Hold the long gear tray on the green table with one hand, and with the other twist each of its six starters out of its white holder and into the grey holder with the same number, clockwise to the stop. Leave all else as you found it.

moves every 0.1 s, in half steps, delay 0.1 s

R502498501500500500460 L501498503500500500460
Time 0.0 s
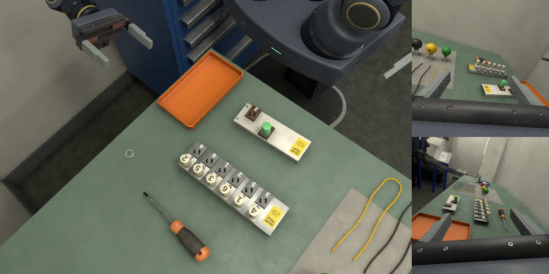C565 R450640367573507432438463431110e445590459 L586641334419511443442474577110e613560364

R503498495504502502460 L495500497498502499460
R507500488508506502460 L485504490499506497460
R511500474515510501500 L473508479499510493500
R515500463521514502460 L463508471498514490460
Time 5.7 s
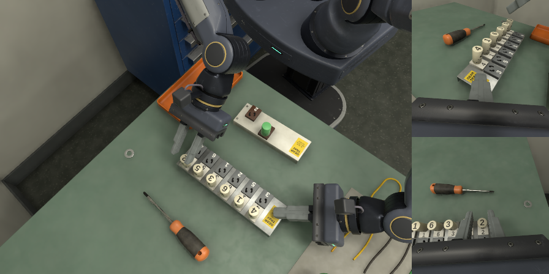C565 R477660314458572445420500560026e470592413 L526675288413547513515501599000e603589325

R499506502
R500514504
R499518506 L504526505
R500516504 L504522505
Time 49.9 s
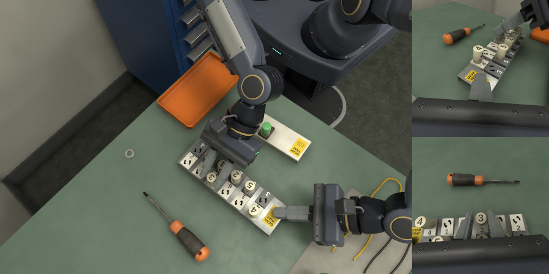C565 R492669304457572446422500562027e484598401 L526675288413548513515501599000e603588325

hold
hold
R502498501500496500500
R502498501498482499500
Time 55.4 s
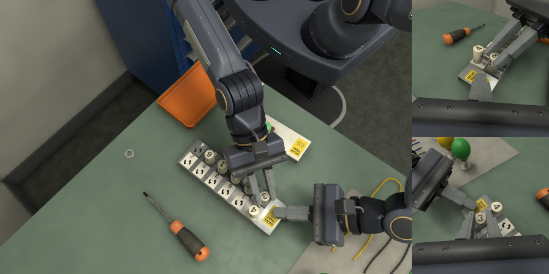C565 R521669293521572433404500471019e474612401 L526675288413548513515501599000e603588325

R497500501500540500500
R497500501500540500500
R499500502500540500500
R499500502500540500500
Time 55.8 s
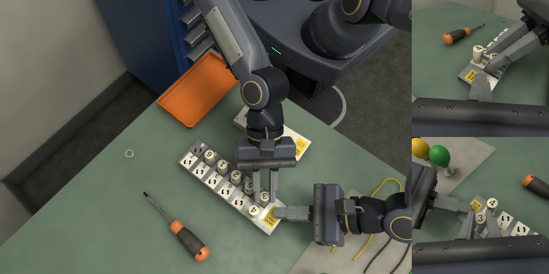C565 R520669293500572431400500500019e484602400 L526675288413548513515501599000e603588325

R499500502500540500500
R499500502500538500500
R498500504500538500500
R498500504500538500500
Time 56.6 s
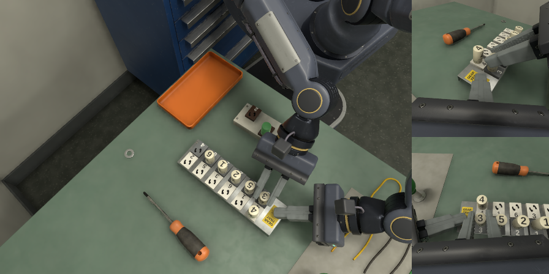C565 R519669294461572442417500555019e505601394 L526675288413548513515501599000e603588325

R501498503500522500500
R501496503
hold
hold
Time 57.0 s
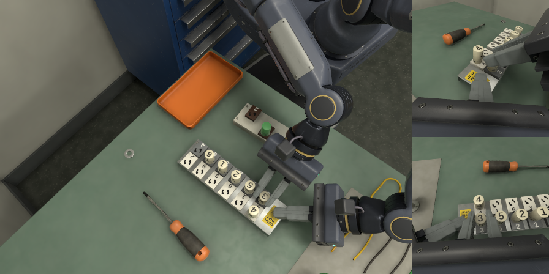C565 R519669294454572448425500566019e511605392 L526675288413548513515501599000e603588325

R501494503500502500510
R501494503500502500507
hold
hold
hold
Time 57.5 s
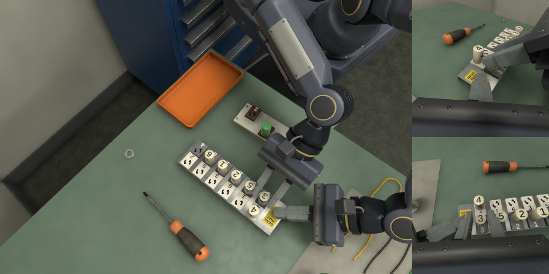C565 R519668294454572448425500566029e512605392 L526675288413548513515501599000e603588326

R499502502
R499496502
R499486502
R492476494500496500500
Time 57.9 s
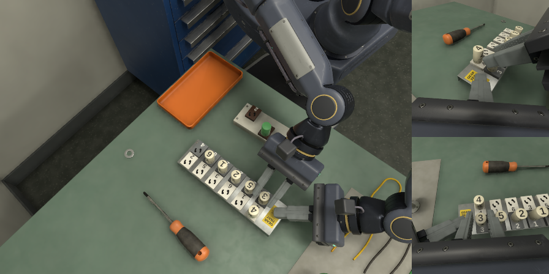C565 R519668294454572448425500566026e512605392 L526675288413548513515501599000e603588325

R483474480500492500500
R476480473500492500500
R476490473
R480498478
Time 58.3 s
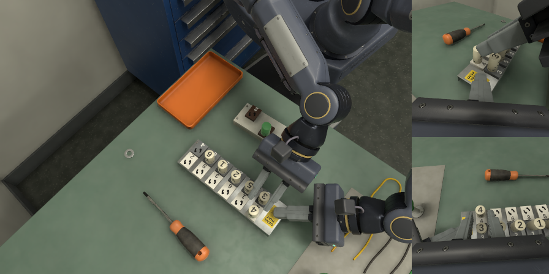C565 R516663290456572447423500563026e510605392 L526675288413548513515501599000e603588325

R489502487
R496500495
hold
R500498500
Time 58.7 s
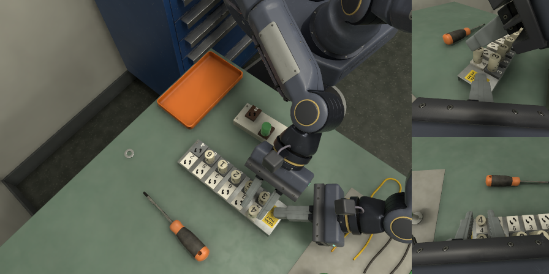C565 R513663287456572446422500563026e511608391 L526675288413548513515501599000e603588325

hold
hold
R501512503
R501524503
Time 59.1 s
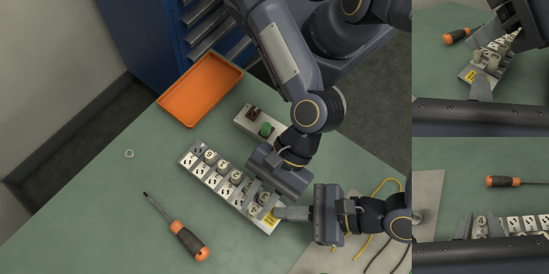C565 R513663287456572446422500563026e511608390 L526675288413548513515501599000e603588325

R499526502500498500500
R499518502
R499510502
hold
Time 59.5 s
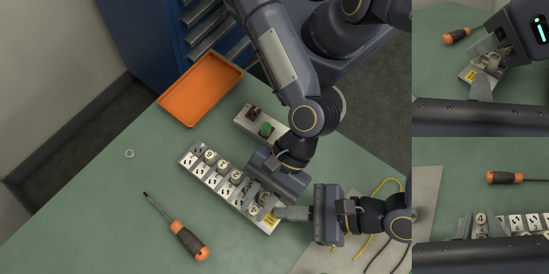C565 R513668287457572446422500562026e510610390 L526675288413548513515501599000e603588325

hold
R499498502500500500473
hold
hold
hold
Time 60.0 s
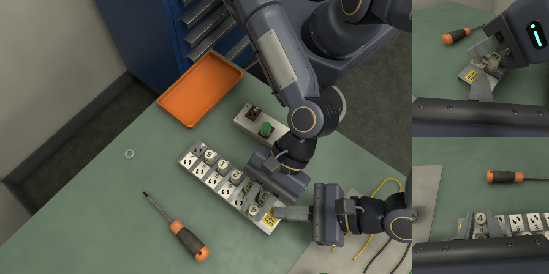C565 R513669287457572446422500562020e510610390 L526675288413548513515501599000e603588325

R501498503500498500500
R502498501500484500500
R502498501500468500500
R502498501498460499500
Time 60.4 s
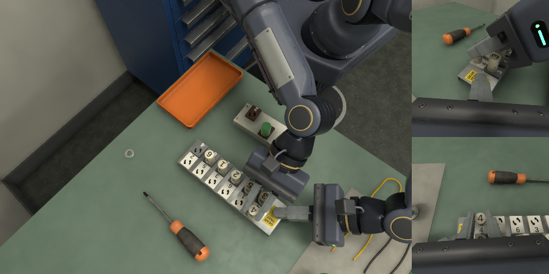C565 R513669287461572443417500556020e509609390 L526675288413548513515501599000e603588325

R502498501500460500500
R502498501500460500500
R502498501500460500500
R502498501500460500500
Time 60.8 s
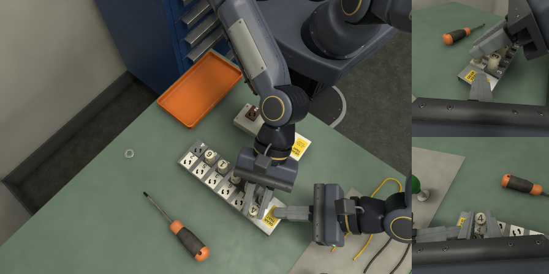C565 R514669286480572434404500529019e496605394 L526675288413548513515501599000e603588325

R504500502500458500500
R504500502499460502500
R504500502500460500500
R501500503500460500500
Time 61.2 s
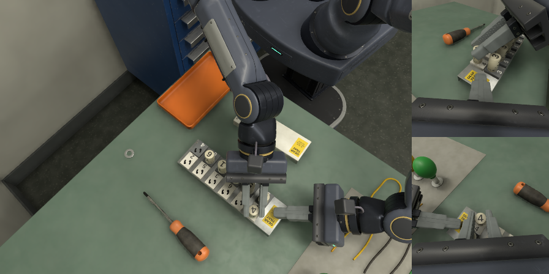C565 R515669286500572430400500499019e486607397 L526675288413548513515501599000e603588325

R503500504500460500500
R501500503500460500500
R501500503500462500500
R501498503500472500500
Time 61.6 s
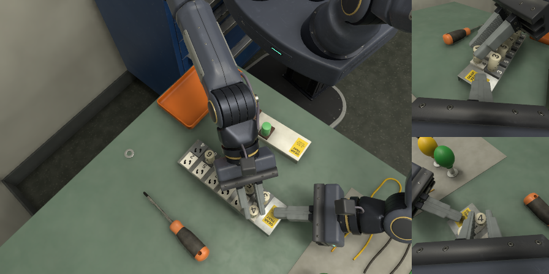C565 R515669286521572434405500470019e477616398 L526675288413548513515501599000e603588325

R501498503500486500500
R499492502
R499486502499502502500
hold
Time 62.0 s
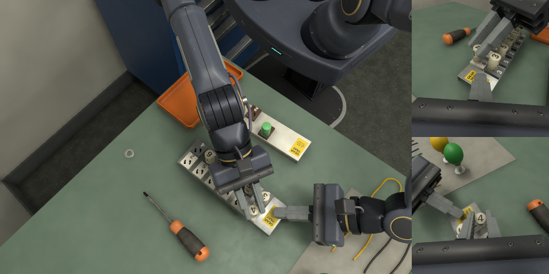C565 R515668286527572436408500461019e475620398 L526675288413548513515501599000e603588325

hold
hold
R499484502
R498466504
R490446515
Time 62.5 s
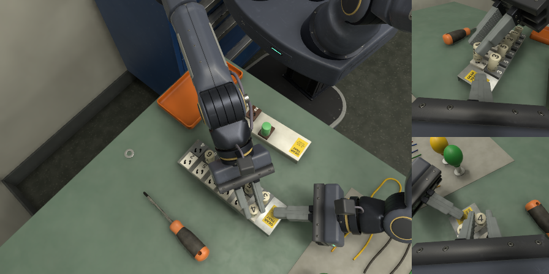C565 R515666286526572436407500462019e476618399 L526675288413548513515501599000e603588325

R480438530
R456446554
R441464573
R431484583501502498500
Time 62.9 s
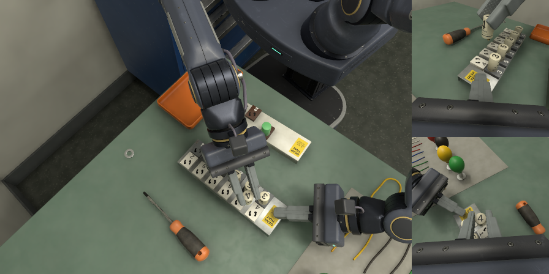C565 R510655292526572435407499462019e470611404 L526675288413548513515501599000e603588325

R433494584
R432504586
R433512584
R440530575
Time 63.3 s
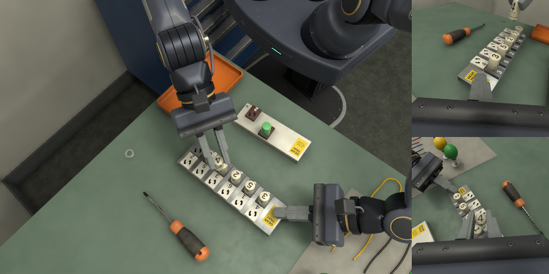C565 R496653310525572435407500463019e454606421 L526675288413548513515501599000e603588325

R451546562
R470554539
R486552518
R498538504
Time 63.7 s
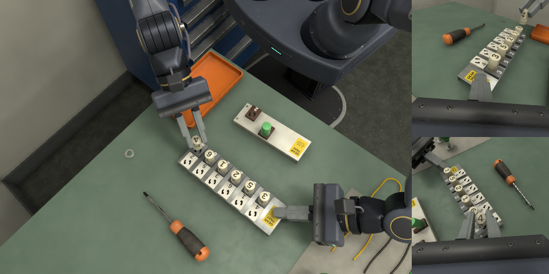C565 R486661322526572435407500463019e445609434 L526675288413548513515501599000e603588325

R499524502
hold
R502502501
hold
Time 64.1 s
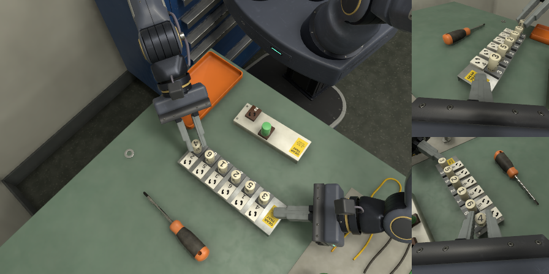C565 R485667323526572435407500463019e444611433 L526675288413548513515501599000e603588325

hold
R501500503
R501504503
R502508501
R502508501
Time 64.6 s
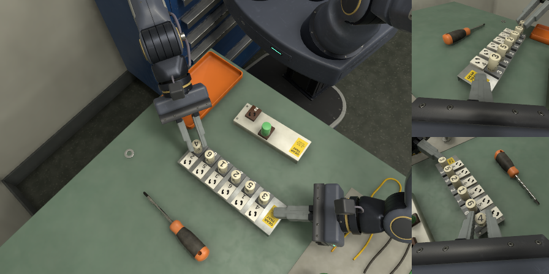C565 R485668323526572435407500463019e444611433 L526675288413548513515501599000e603588325

R502506501
hold
hold
R500500500500516500500
R497500501500532500500
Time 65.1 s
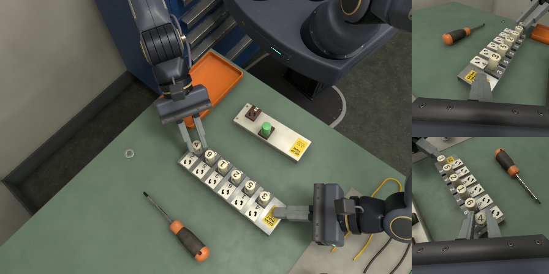C565 R485669323525572435407500463019e444612433 L526675288413548513515501599000e603588325

R499500502500538500500
R499500502502540501500
R499500502502540501500e542450477
R499500502500540500500
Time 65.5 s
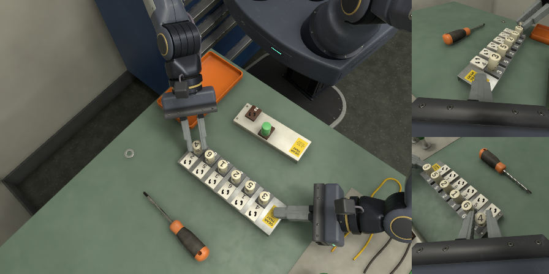C565 R485669323508572431401500489019e452597430 L526675288413548513515501599000e603588325

R499500502500540500500
R499500502500540500500
R499500502500540500500
R499500502500540500500
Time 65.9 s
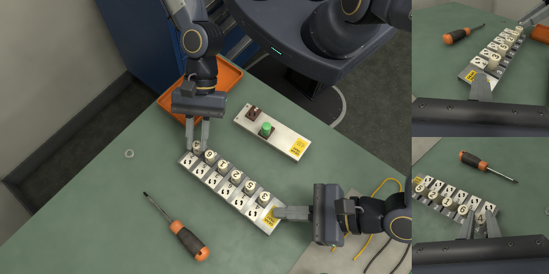C565 R484669323487572431402500518019e459592425 L526675288413548513515501599000e603588325

R499500502500540500500
R499500502500540500500
R499500502500540500500
R499500502500538500500
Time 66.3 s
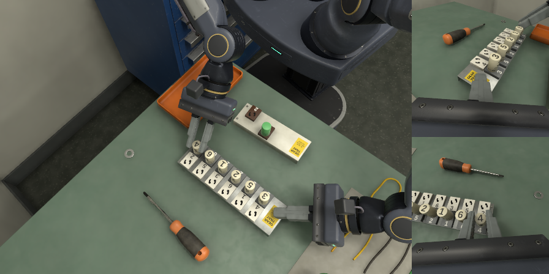C565 R484669323468572438411500546019e465591418 L526675288413548513515501599000e603588325

R499498502500530500500
R501498503500522500500
R501496503500512500500
hold
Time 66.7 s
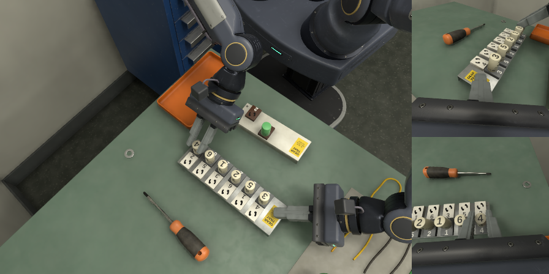C565 R483669323455572447423500564020e471592413 L526675288413548513515501599000e603588325

hold
R500496500
hold
hold
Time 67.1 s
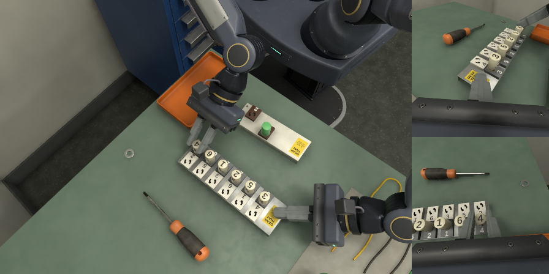C565 R484668323454572448425500566019e471592413 L526675288413548513515501599000e603588325

R501500503500504500500
R501500503500508500500
hold
R502496501500504500500
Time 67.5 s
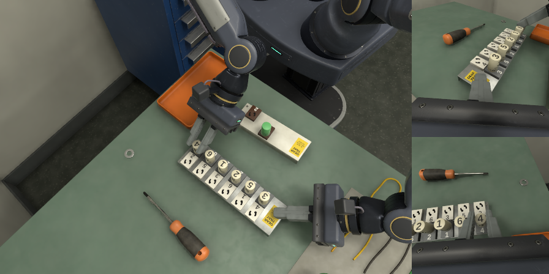C565 R483668323452572449427500568020e472592412 L526675288413548513515501599000e603588325

hold
hold
hold
R501500503498512499500
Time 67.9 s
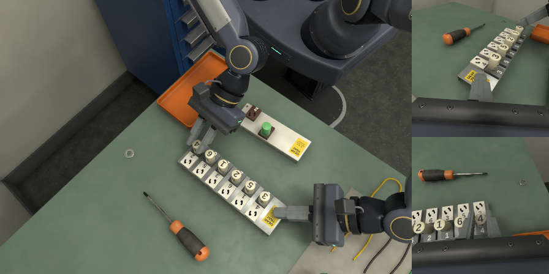C565 R483668323452572450428499569020e473592411 L526675288413548513515501599000e603588325

R501500503498524499500
R499498502500520500500
hold
hold
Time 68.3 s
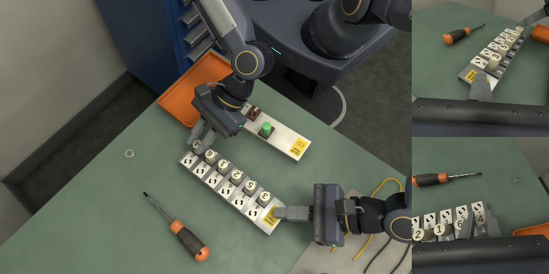C565 R483668324447572456436500577020e475593409 L526675288413548513515501599000e603588325

hold
R502496501500502500510
R502496501500502500507
hold
hold
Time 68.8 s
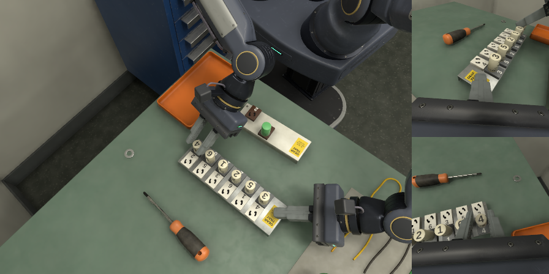C565 R483668323447572456436499577029e476593409 L526675288413548513515501599000e603588325

R501492503 L503506504
R501476503 L503490504
R502456505 L504466505
R506436510 L505438503
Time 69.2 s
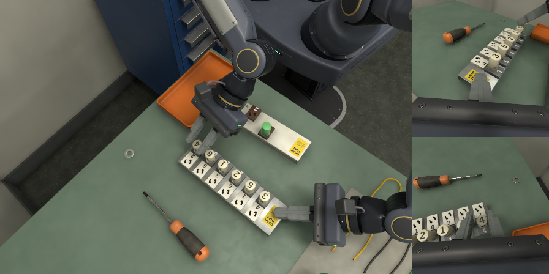C565 R484665323447572456436499577027e476592409 L527674288414549513515500599000e602587326

R514424516 L512422502
R523422521 L523416499
R525432525 L535418498
R529444527 L540422496
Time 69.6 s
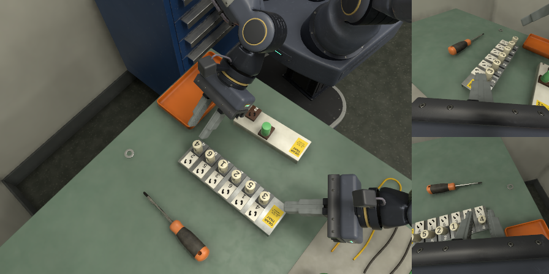C565 R487650326447572456436500577027e477584414 L530658288414550513515500599000e602577334

R525460522 L536436496
R518476517 L526458498
R511486510 L516478499
hold
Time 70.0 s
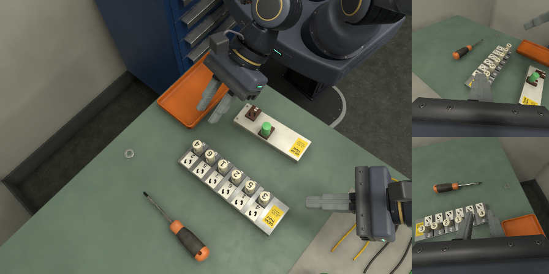C565 R492643330447572456436500577027e479579417 L537647287414550513515500599000e603571340

hold
L500498504
hold
hold
hold
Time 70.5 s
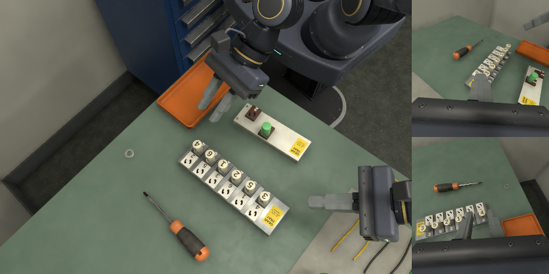C565 R492642330446572456436499577027e480579418 L538646287414550513515500599000e603570341

hold
hold
hold
hold
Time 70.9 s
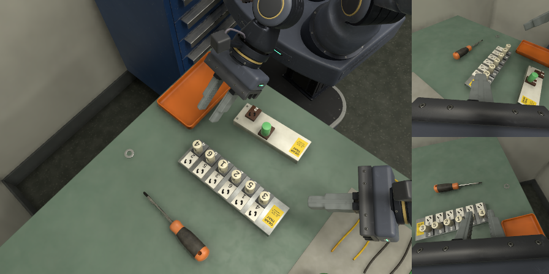C565 R492642330446572456436499577027e480579418 L538646287414550513515500599000e603571341

hold
hold
hold
hold
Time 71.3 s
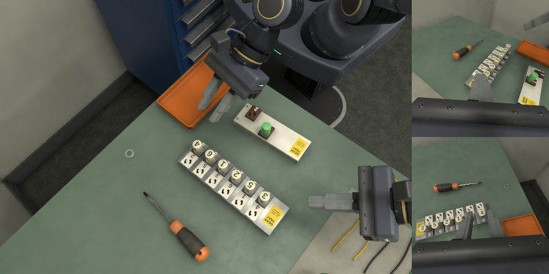C565 R492642330446572456436499577027e480579418 L538646287414550513515500599000e603571341

done
